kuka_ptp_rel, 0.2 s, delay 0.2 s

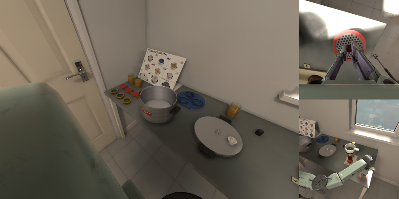R joints 86 95 -88 54 -87 94 45, 574 -575 43, 0 -1 -100, -97 -23 0, 11. Torso joints 609. Base. Camera 217 59 547, 55 53 -65, 69 -72 0

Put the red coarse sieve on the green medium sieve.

PTP_REL {A1 -0.56, A2 3.58, A3 2.02, A4 -1.91, A5 1.92, A6 2.78, A7 -0.53}
GRIP(0.2)
